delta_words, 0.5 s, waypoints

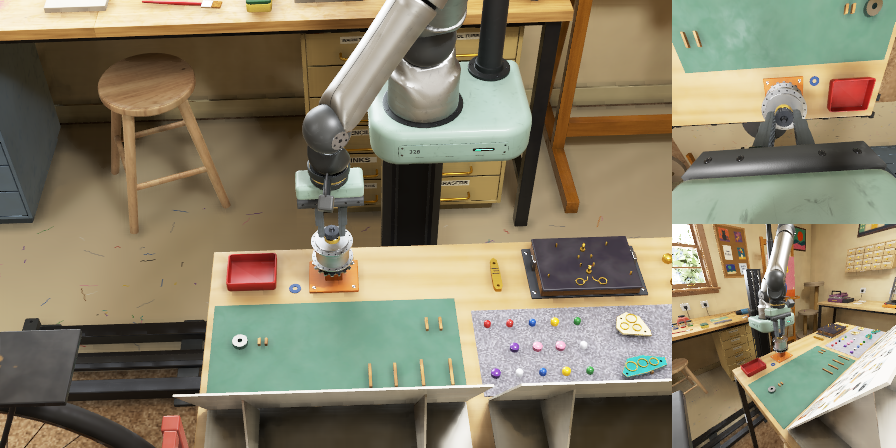R -40 1138 1113, 0 100 0, -100 0 -4, 25. Base. Camera 1266, -2 71 70, 100 3 0

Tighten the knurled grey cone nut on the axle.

R right 0 ccw 18 open 15
